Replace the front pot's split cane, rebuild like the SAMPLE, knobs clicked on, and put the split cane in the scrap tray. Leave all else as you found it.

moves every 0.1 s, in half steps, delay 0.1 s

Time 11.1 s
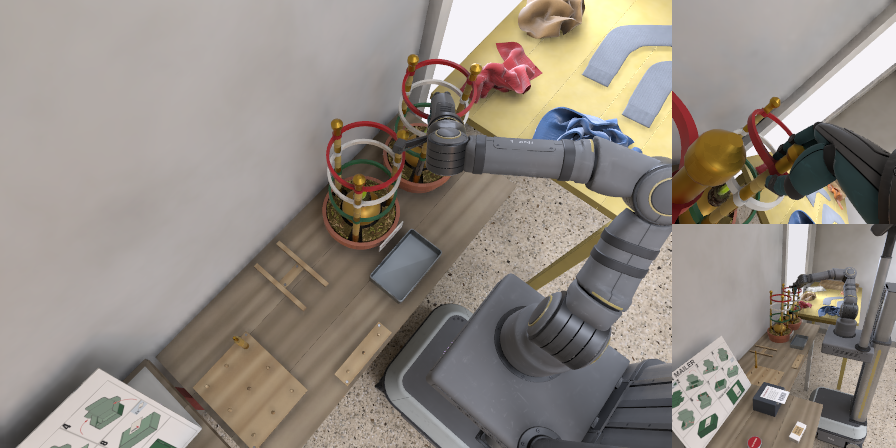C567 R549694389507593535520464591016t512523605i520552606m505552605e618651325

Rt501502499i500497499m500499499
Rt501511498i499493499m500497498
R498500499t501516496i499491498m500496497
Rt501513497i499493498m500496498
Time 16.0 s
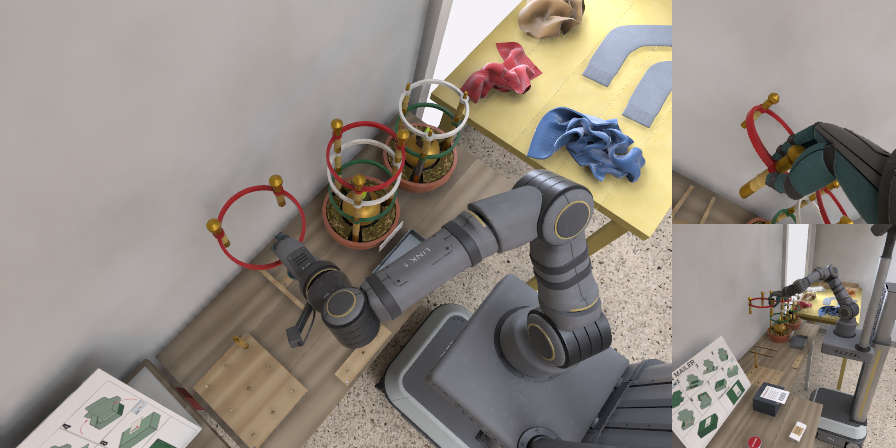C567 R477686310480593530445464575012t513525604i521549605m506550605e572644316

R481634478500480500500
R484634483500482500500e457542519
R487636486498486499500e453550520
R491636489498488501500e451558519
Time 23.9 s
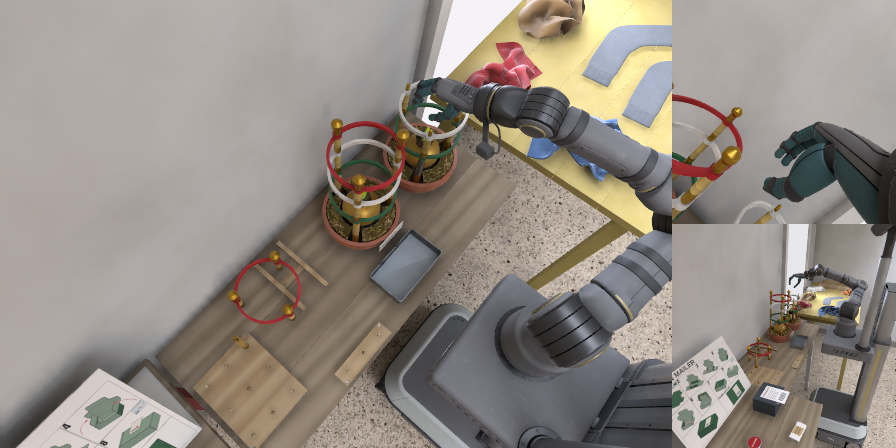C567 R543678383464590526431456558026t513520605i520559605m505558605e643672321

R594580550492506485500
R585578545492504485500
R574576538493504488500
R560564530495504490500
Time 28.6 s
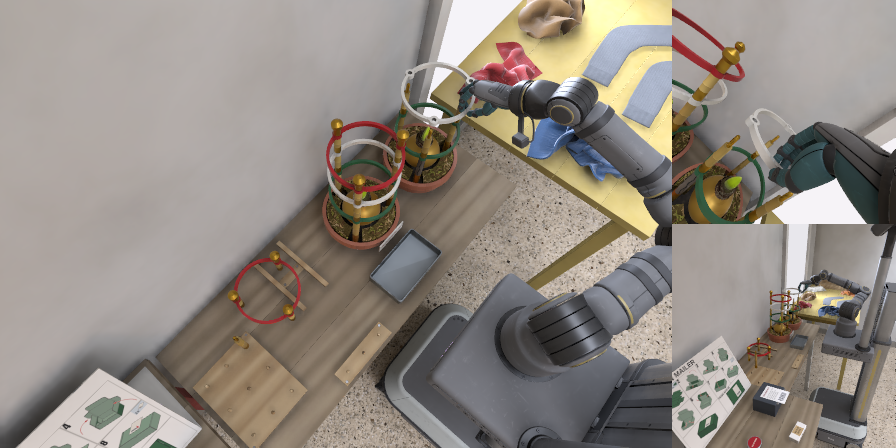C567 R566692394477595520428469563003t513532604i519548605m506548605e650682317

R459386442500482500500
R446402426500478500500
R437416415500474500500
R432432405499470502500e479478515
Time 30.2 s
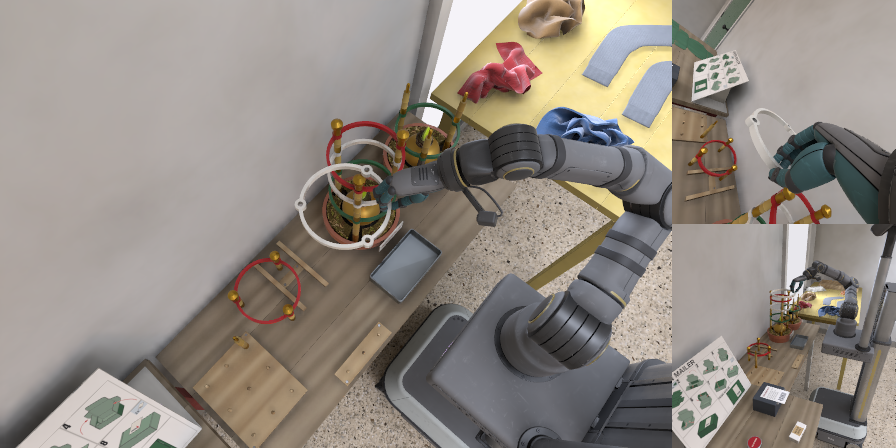C567 R519674328470595501405470500003t513532604i519548605m506548605e631669330

R427576414498466501500
R428580419498466499500
R429586423500466500500
R430590425499466502500
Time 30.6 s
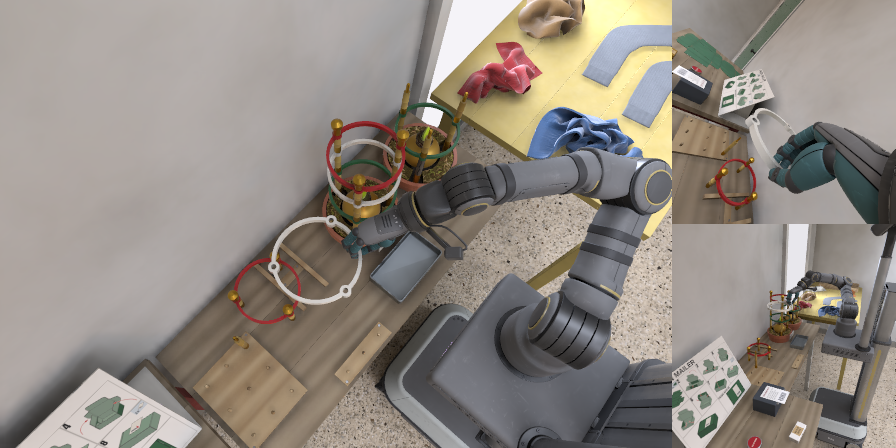C567 R507687313470595493407470480003t513532604i519548605m506548605e621669336

R433594429499468502500e415518534
R434596433499468502500
R435600435500468500500
R436604440499468502500
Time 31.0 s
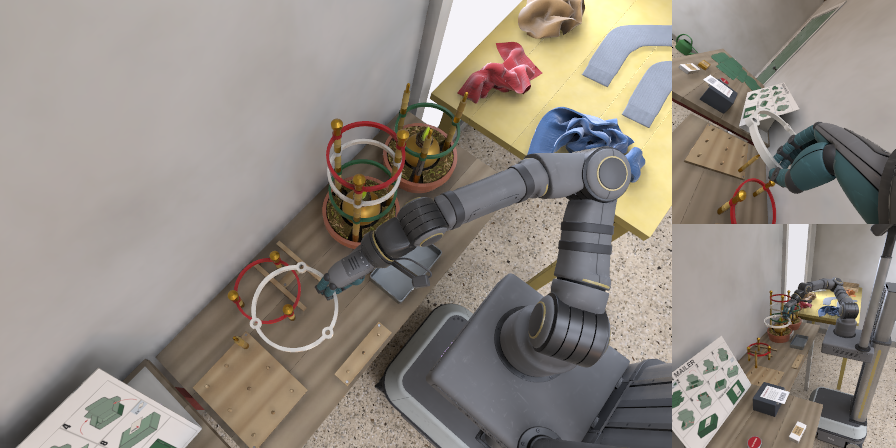C567 R495704300472595487413469462003t513532604i519548605m506548605e607671342

R440608443499468502500i500497499m499494497
R442612448499470502500
R444616450500472500500e406576508
R446620455502472501500
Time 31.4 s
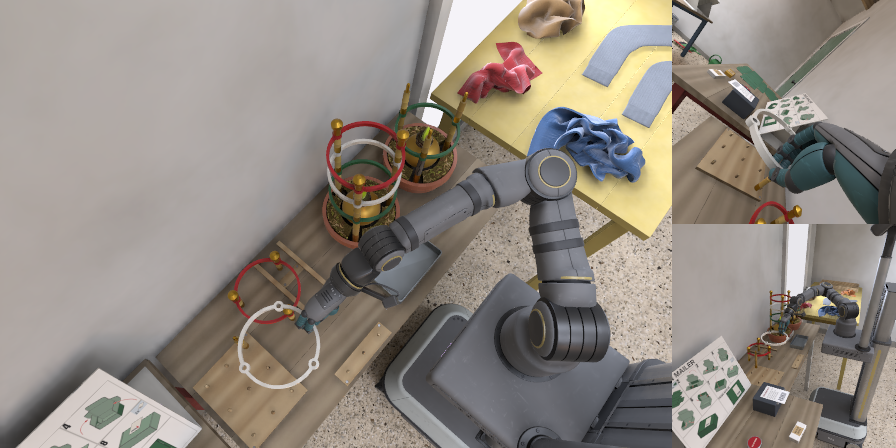C567 R485723289475595482422469446003t513532604i520548605m506547605e589678345

R452622459502474501500
R457626462501476502500
R463628469499480502500e440600478
R472622475500484500500e455596476
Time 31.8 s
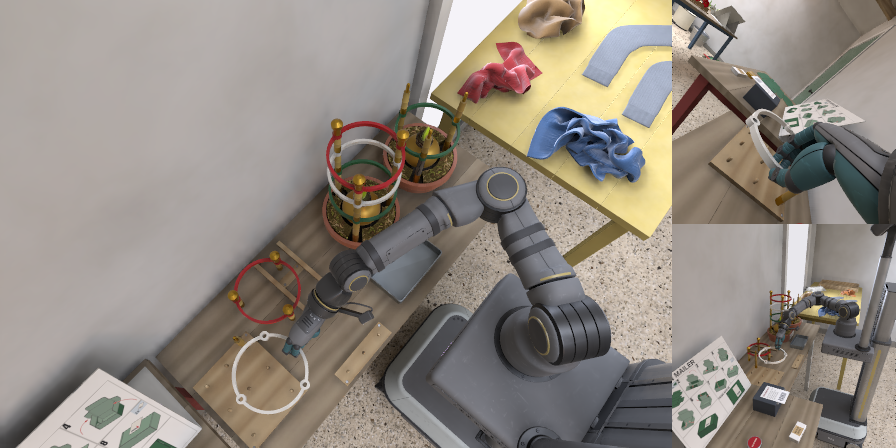C567 R477744281478595478431469434003t513532604i520548605m506547605e575694344

R480612484500488500500
R488592490
R493570496
R499542498
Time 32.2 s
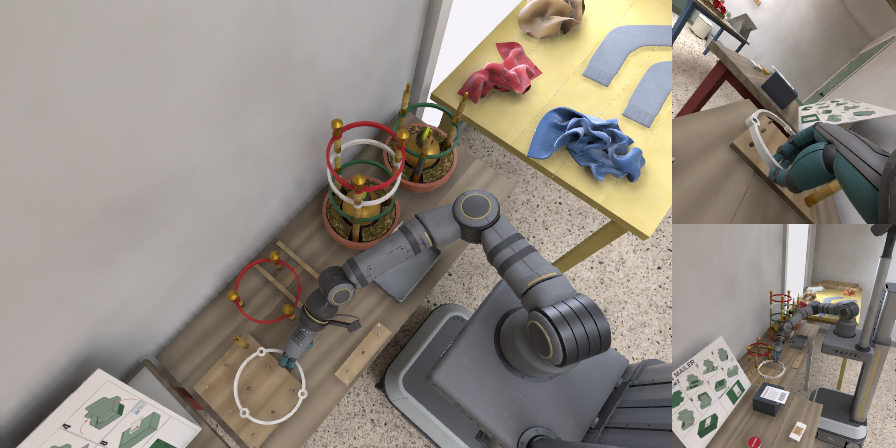C567 R473763278480595477436469430003t513532604i520548605m506547605e568709340

R500518500500500500500
hold
hold
hold
hold
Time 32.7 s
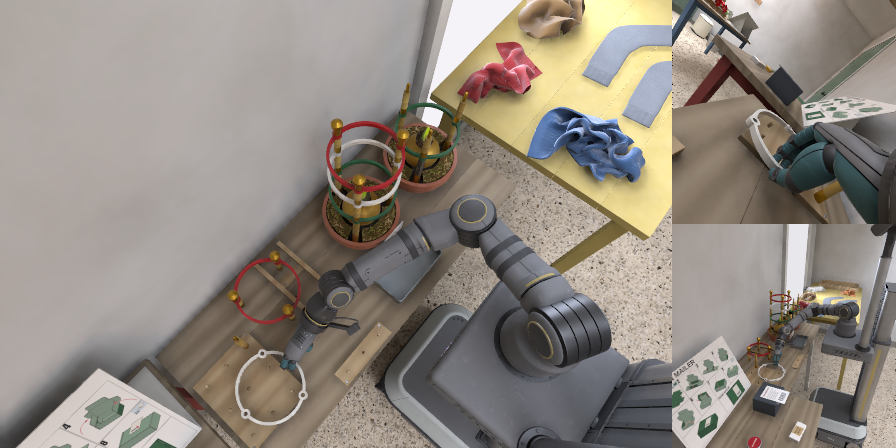C567 R473767278480595477436469429003t513532604i520548605m506547605e567712339

hold
R501498502
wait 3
R502506501499496502500
R502514501499494502500
R502520501e497512495
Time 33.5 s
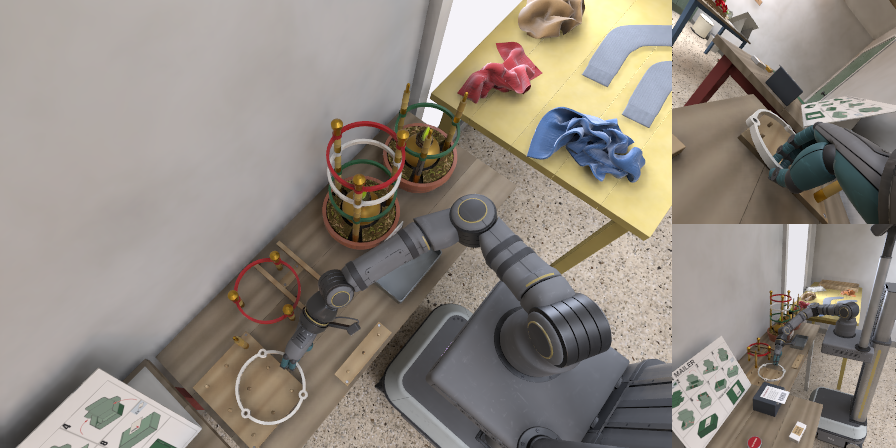C567 R473767278480595477437469429003t513532604i520548605m506547605e567712339

R499518502e495502496
R501512502e494496498
Rt501508498
hold
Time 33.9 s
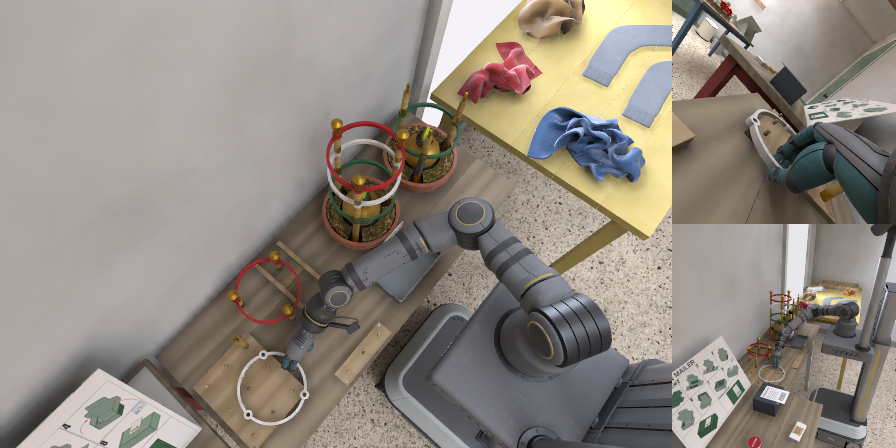C567 R473770278480595476438468428003t513532604i520548605m506547605e567714338

hold
R500498500
Rt500506498m499495498
Rt500502499i500499499m500498499
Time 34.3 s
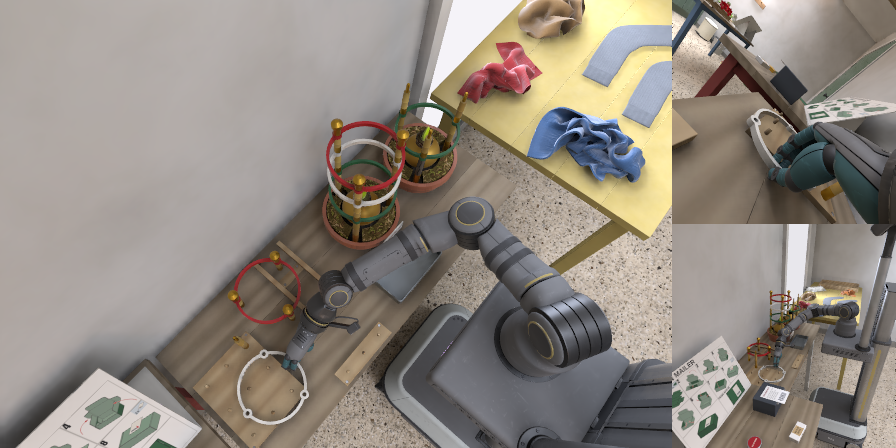C567 R473770278480595476438469428004t514532604i520548605m506547605e567713338

Rt500499500i500501500m500501500
Rt500499500i500502500m500502500
R500496500t500498500i500502500m500502500
Rt500498500i500503500m500502500
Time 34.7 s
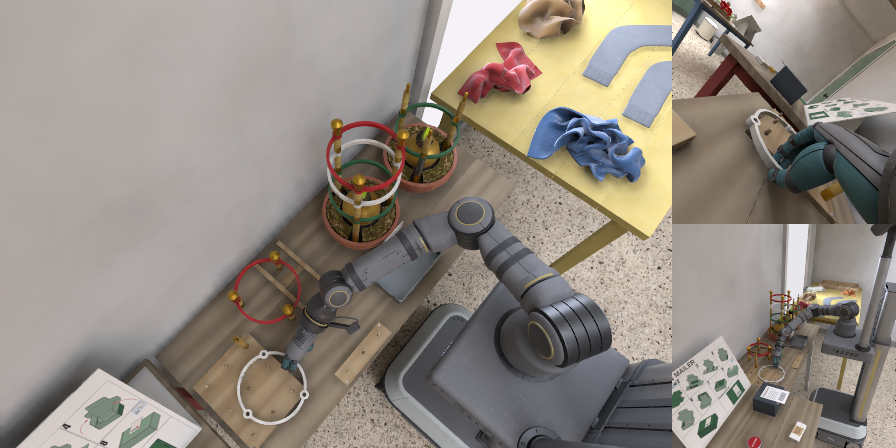C567 R473770278479595476438469428007t514530605i520550605m506549605e567713338

R502494501t500498500m500502500
R501484502t500492500i500508500m500508500
R505470506t500491500i500508500m500509500
R518448511499504498500
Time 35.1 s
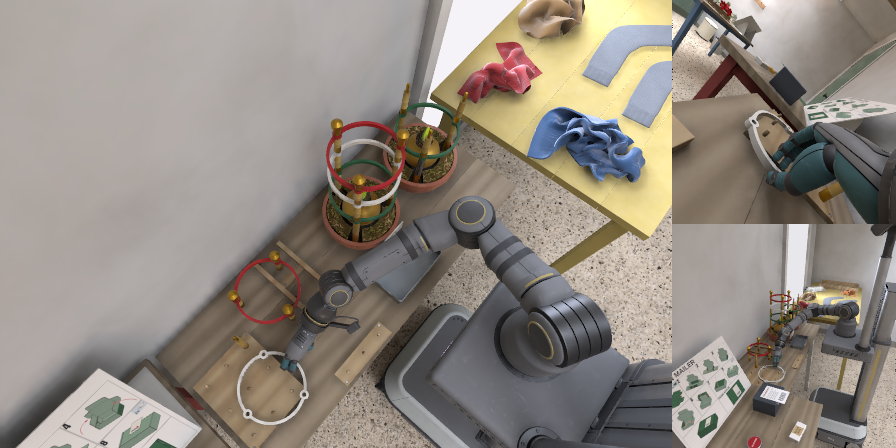C567 R473769278479595476438468428016t513526605i520555605m506554605e567713339

R534430520499510496500
R553414534500516494500t499498500
R566406544500518494500
R575404551498520491500e590412526
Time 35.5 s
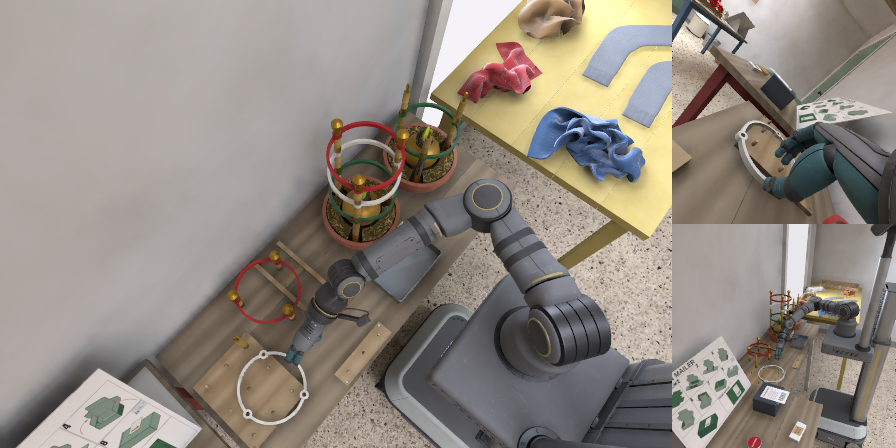C567 R479756282480595478433470432027t513520604i520560605m506559605e572703343

R581406553498522491500e601418517
R584410556498524491500e612426508
R587412559498526491500e620434497
R588418563498526491500
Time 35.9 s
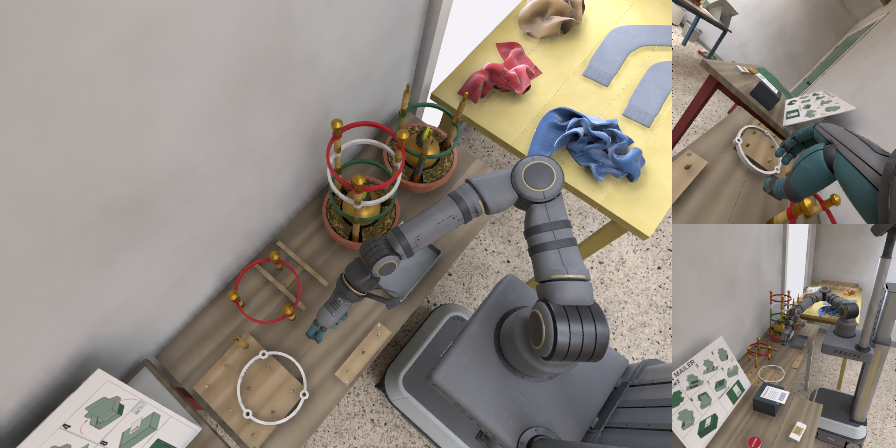C567 R493740292481596480423473442027t512519605i520560605m506559605e589687347

R589420566498526491500
R591424568498528491500
R592430570498530491500
R591436574498530491500
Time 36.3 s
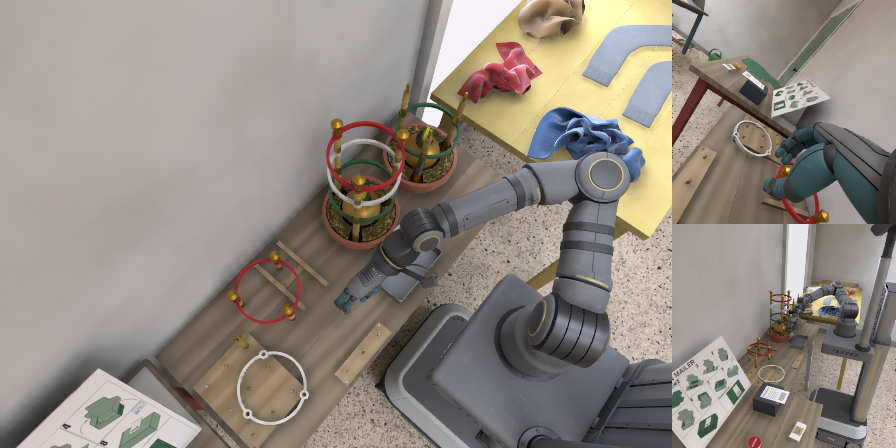C567 R509726303483597482413477456027t512519605i520560605m506559605e611678343

R592440577498530491500e613504439
R593444581500532492500e605510433
R592448585500534492500
R591452589500534492500
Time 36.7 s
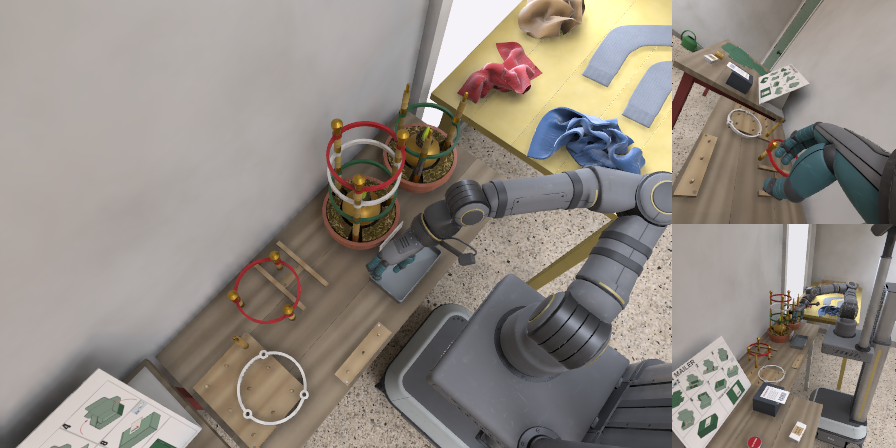C567 R525716317484598485405481474027t512519605i520560605m506559605e632677333

R588456590500534492500
R583460595500536492500
R578464598501538490500
R570468602501540490500
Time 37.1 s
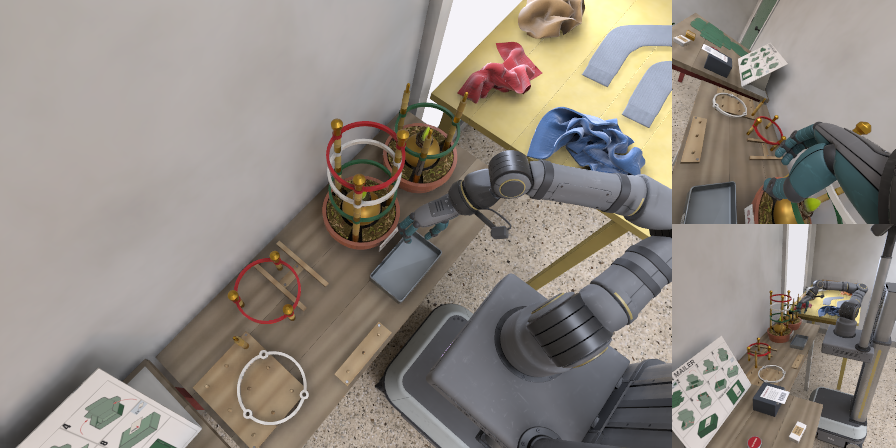C567 R540709333486598489401485495027t512519605i520560605m506559605e646678321

R565470604503540490500e514482467
R554472607503540490500
R541476610503542490500
R528480612503542490500
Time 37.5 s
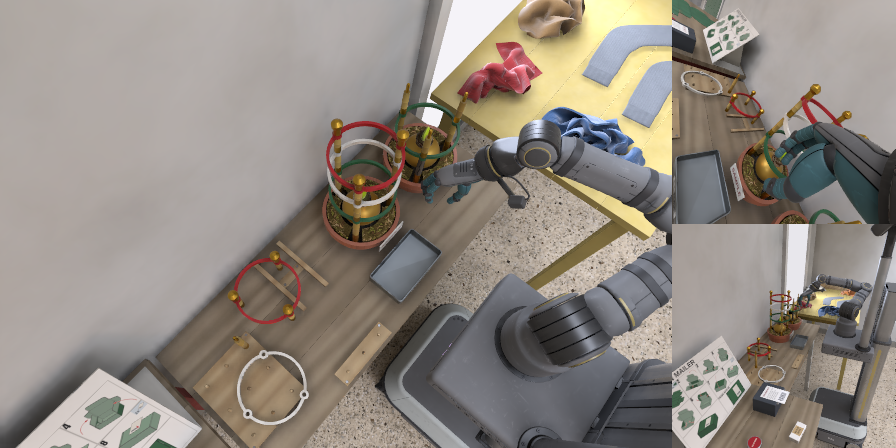C567 R551704351489599492402491519027t512519605i520560605m506559605e649675314

R515482613505542489500
R502484613505542489500
R493486610505542489500
R482490605505540491500e442454533
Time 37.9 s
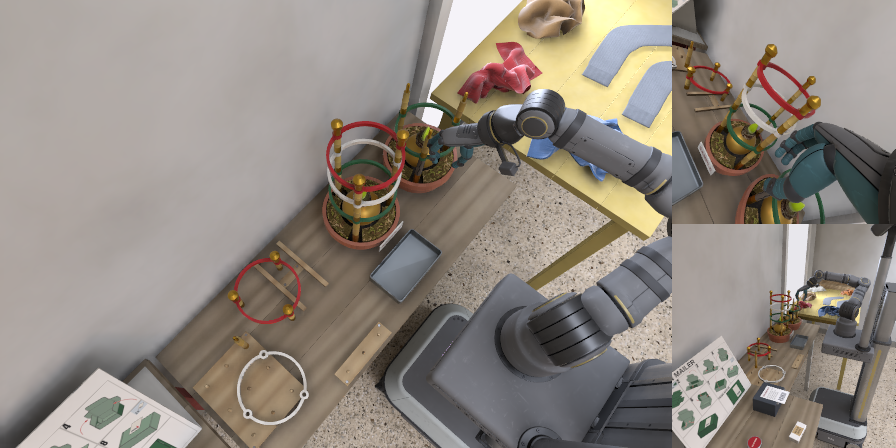C567 R554701370494600496410496543027t512519605i520560605m506559605e644667316

R478494596505536491500e440462535
R478500577504528493500e447472531
R479504556504522495500e458478523
R486504533
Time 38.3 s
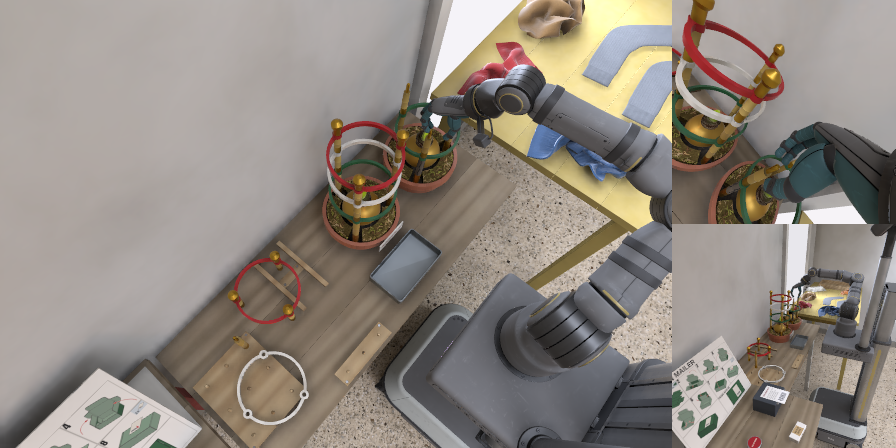C567 R551700386499600498420500560027t512519605i520560605m506559605e634660322

R492502514502506499500
hold
hold
hold
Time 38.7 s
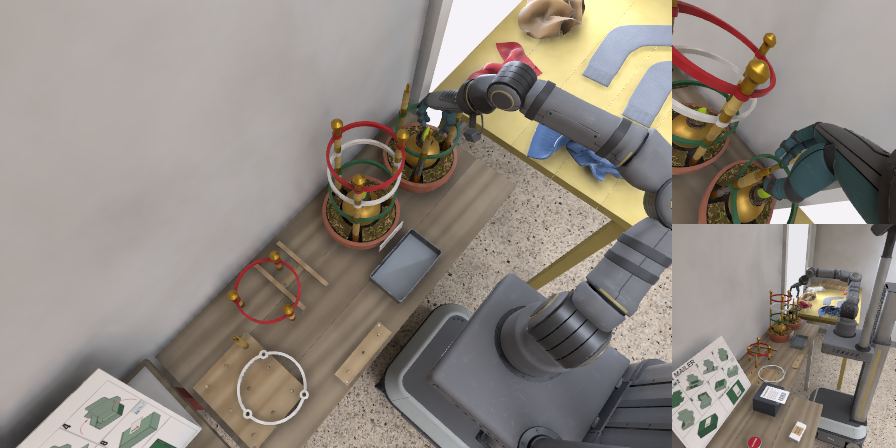C567 R550701389500600500423500563027t512519605i520560605m506559605e630658323

hold
hold
R498502499
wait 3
R498534499
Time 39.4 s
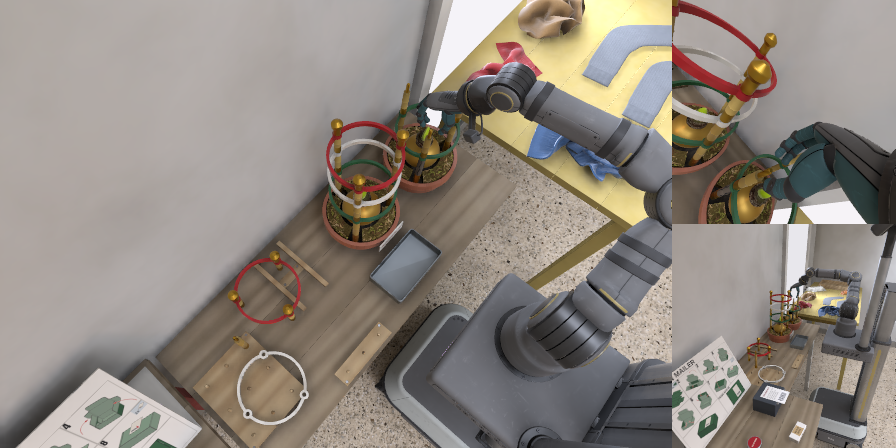C567 R549701389500600500422500563027t512519605i520560605m506559605e631658323

R498566501
R498580501
R498570499t500503500i500499500m500498500
R498552499i500500501m500499500
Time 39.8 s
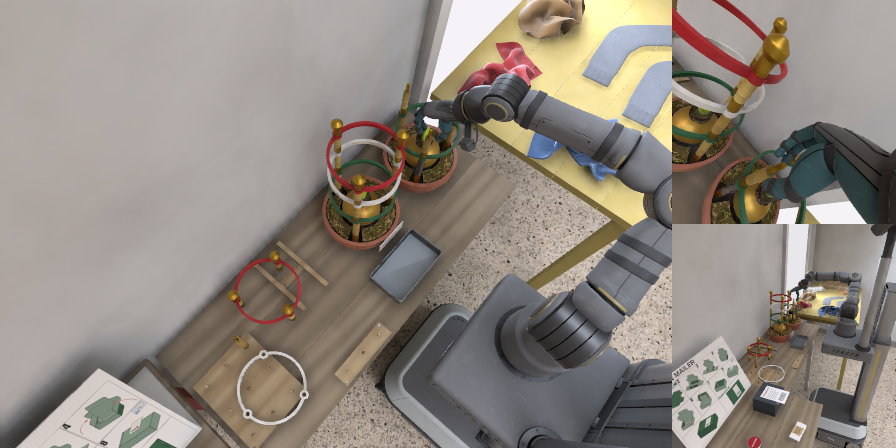C567 R549710389500600500422500563027t512519605i520560605m506559605e631659324

R500536500t501506499i500499500m499498500e503510505
R500520500501500498500t500501500i500497500e501508504
Rt500504499i500498499m500498499
R500502500t500498500i500498500m500499500
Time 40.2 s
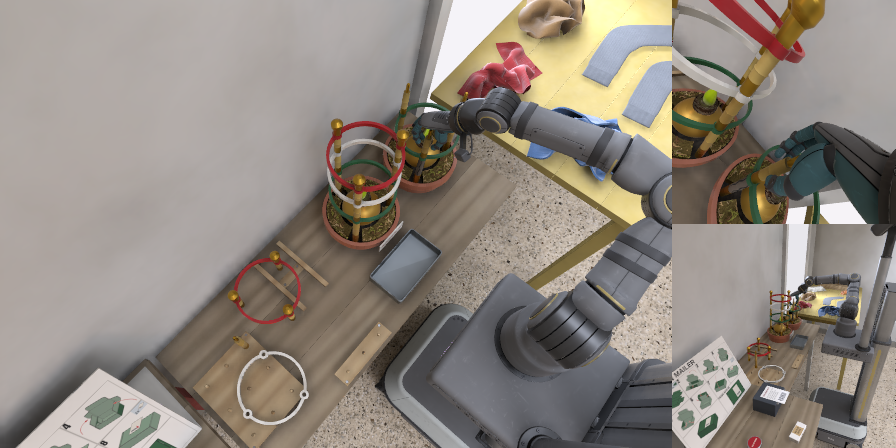C567 R549717389500600500422500563022t513524604i520559605m505558605e631661325

Rt500502500
Rt500503499i500499500m500499500
Rt500503500i500497500m500496500
Rt500503500i500496500
Rm500496501
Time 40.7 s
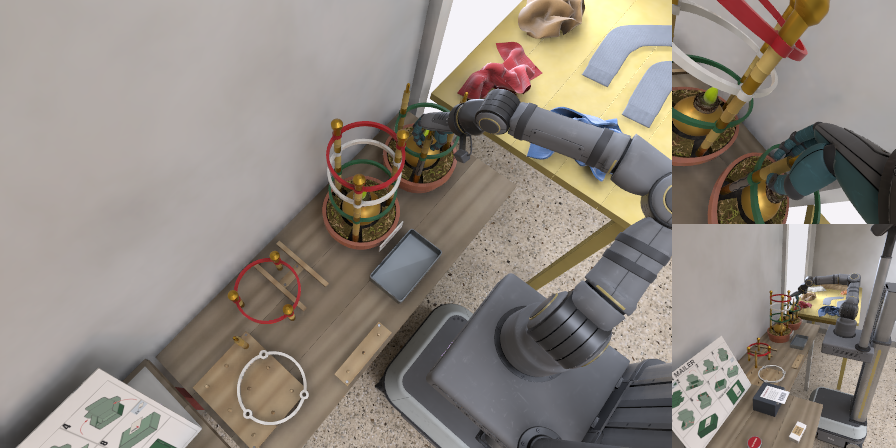C567 R549718389500600500422500563017t513526604i520556605m505556605e631661325

Rt500502500i500496500m500496500
Rt500502500i500496500m500496500
Rt500503500i500496500m500495500
Rt500498500i500496500m501500500
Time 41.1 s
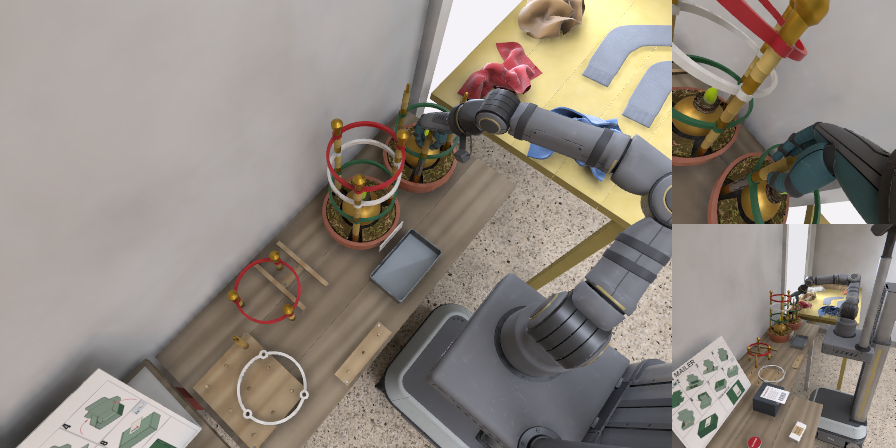C567 R549717389500600500422500563011t513527604i520552605m505551605e631661325

Ri500495500m500501500
Rt500503499i499499500m500498499
Rt500507499m499497499
Rt500506499
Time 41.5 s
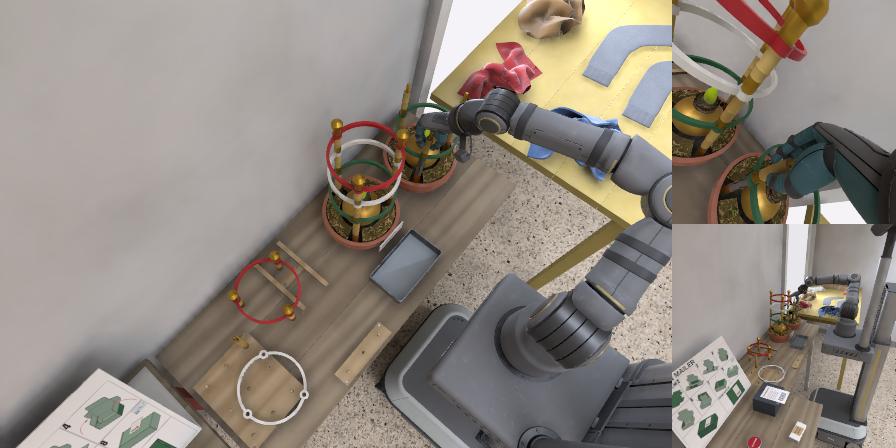C567 R549717389500600500422500563011t513526604i520548606m506551605e631661325

Ri500500499
Ri500498499
hold
Rt500503499
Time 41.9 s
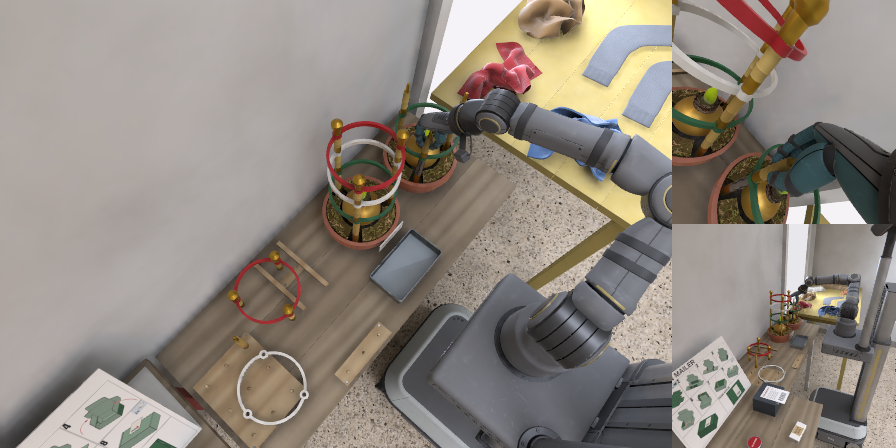C567 R549717389500600500422500563010t513528604i520550605m505550605e631661325

hold
R498496501
R498482501
R498462499
R502436494499498502500
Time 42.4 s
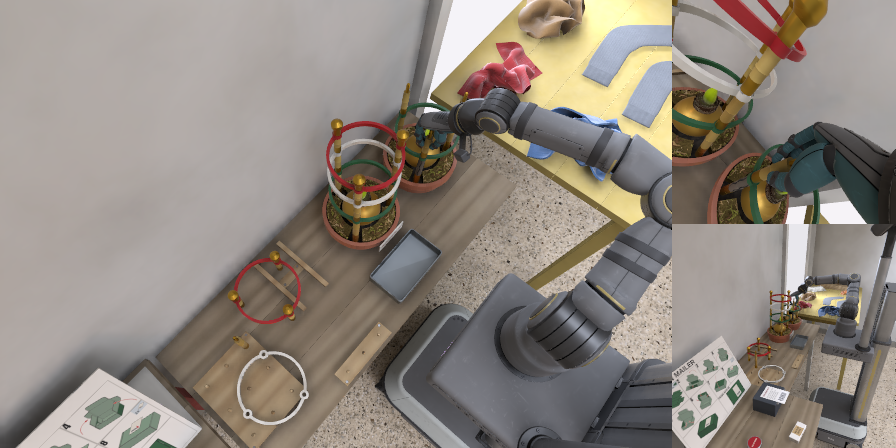C567 R549717389500600500422500563010t513528604i520549605m505550605e631661325

R503416482499494502500
R505400460499486502500e520492475
R508396436499476504500
R508400417499468504500t500504499
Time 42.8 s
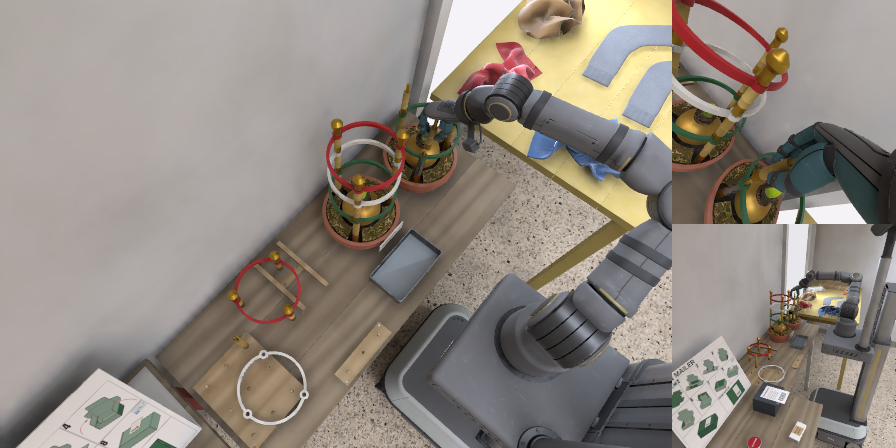C567 R550703386499600500420499561010t513527604i520549605m505550605e632658322

R505408406498462506500t500505499m500497499
R498426399499458504500
R493444394497456503500
R487470394497456503500t499505499
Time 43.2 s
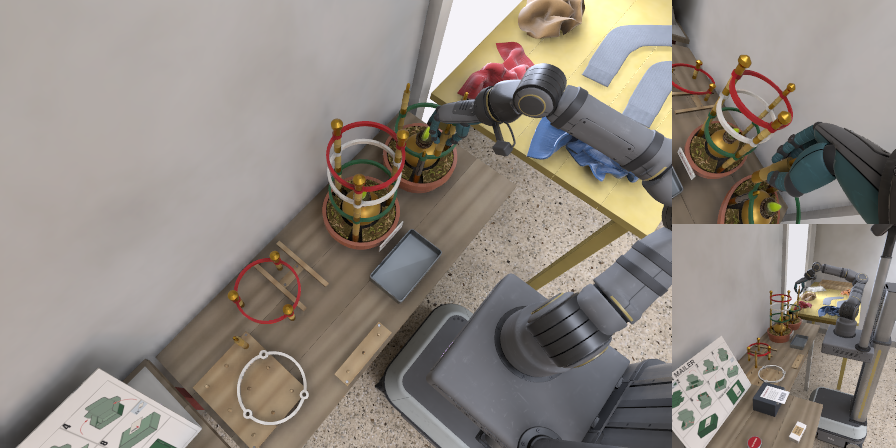C567 R551687370497600500410497543009t513528604i520549605m505550605e638660317

R480490396495454503500
R471514398496454501500
R466530401496452501500e505536524
R462546401498454501500
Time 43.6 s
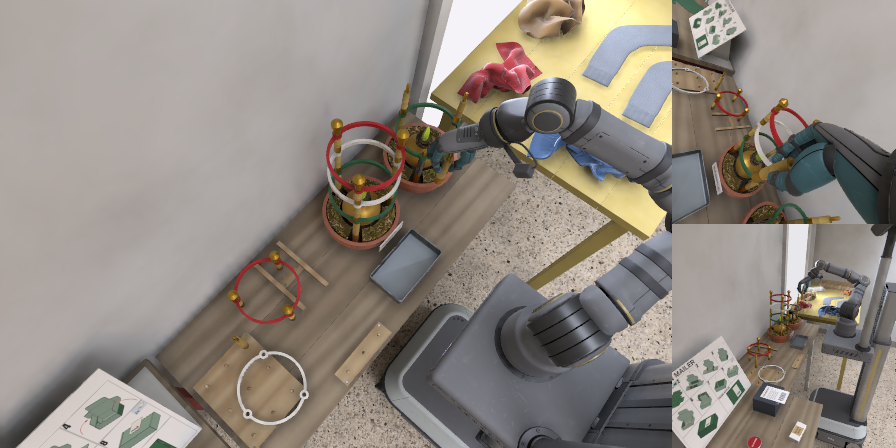C567 R548684352495600498402496517009t512528604i520549605m505550606e641664316

R460556403498454501500
R455566406500456500500
R452572407500456500500
R452578409500458500500
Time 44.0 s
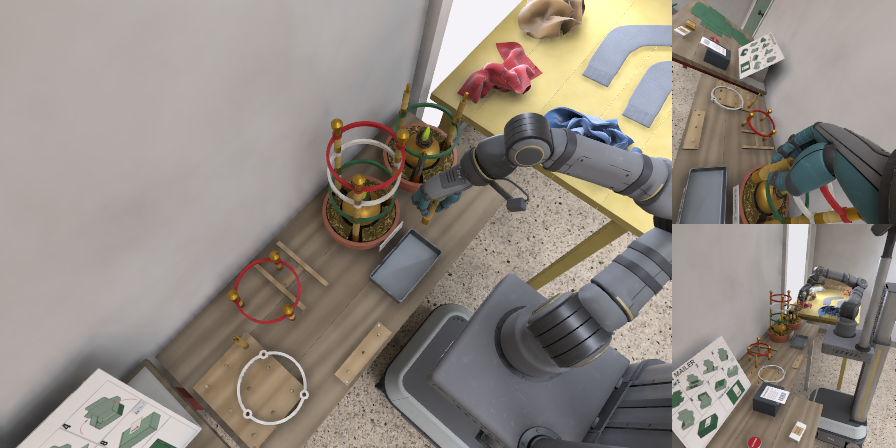C567 R541693335496600496401496490009t512528604i520549605m505550606e641669321

R451580411500458500500
R449584410500460500500
R447584412500460500500
R445586411501462498500
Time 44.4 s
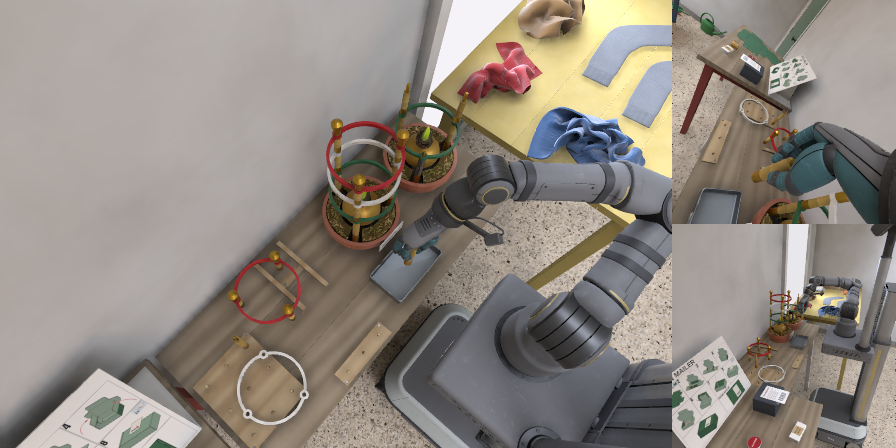C567 R533707319498600496406496465009t512528604i520549605m505550606e635671328

R444586413502462499500e412498553
R444588413502462501500e402498551
R444588413502462501500e389500547
R442588412502464501500e374496538
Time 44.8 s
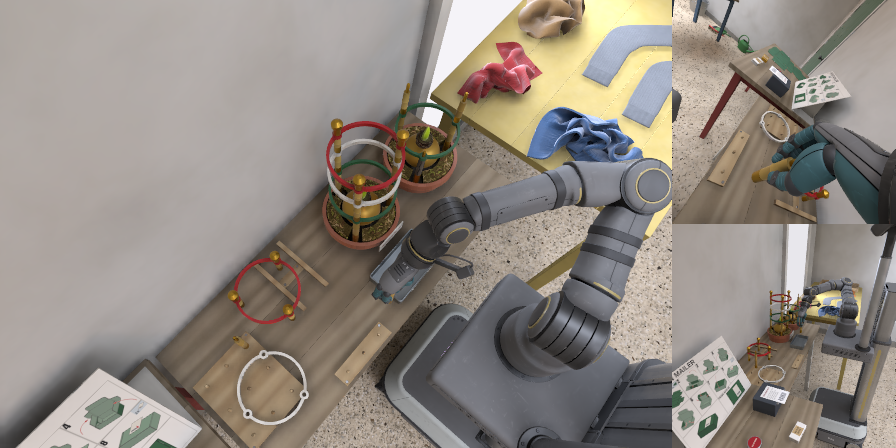C567 R524722303500600496417498444009t512528604i520549605m505550606e620670337

R442588414504466501500e364502529
R442590414504466501500
R441588416504466501500
R445584424504470501500
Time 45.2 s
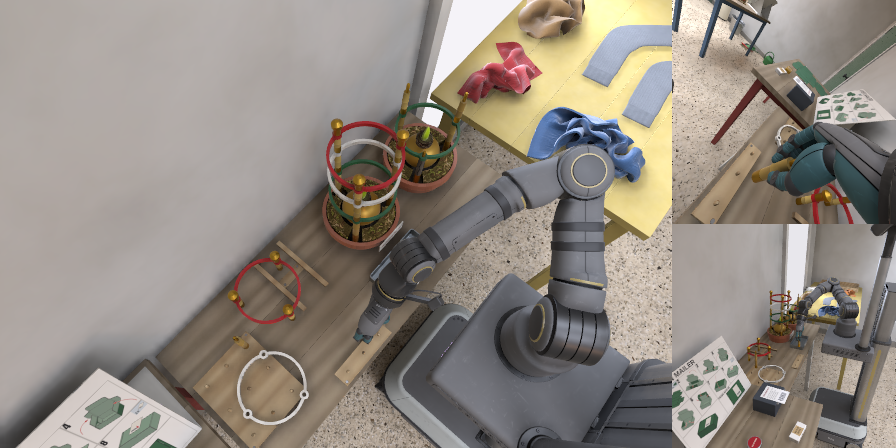C567 R514738287501600498432499427009t512528604i520549605m505550606e597671343

R453574434504474501500
R465560450501480502500
R473544465501486502500
R484526483
